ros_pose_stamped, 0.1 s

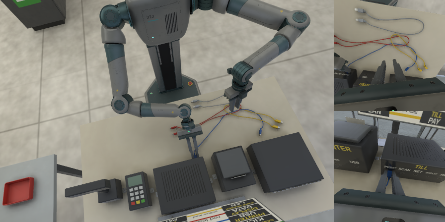R 744 -2 897, 81 0 -58, 0 -100 0, 16. L 570 261 1013, 20 -1 -98, -28 96 -6, 26. Base. Camera 952 -88 2010, -42 0 -91, 22 97 -10
right_pose: {position: {x: 0.7445, y: -0.0017, z: 0.8973}, orientation: {x: 0.889, y: 0.000, z: 0.458, w: 0.002}}
right_gripper: {position: 0.0160}
left_pose: {position: {x: 0.5705, y: 0.2607, z: 1.0133}, orientation: {x: -0.145, y: 0.984, z: -0.018, w: 0.099}}
left_gripper: {position: 0.0264}
base: {forward: 0.0000, left: 0.0000, turn_left: 0.000}

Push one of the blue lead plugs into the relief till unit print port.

right_pose: {position: {x: 0.7492, y: -0.0023, z: 0.8971}, orientation: {x: 0.887, y: -0.001, z: 0.462, w: 0.003}}
right_gripper: {position: 0.0000}
left_pose: {position: {x: 0.5738, y: 0.2633, z: 1.0111}, orientation: {x: -0.167, y: 0.981, z: -0.016, w: 0.099}}
base: {forward: 0.0002, left: 0.0000, turn_left: 0.000}
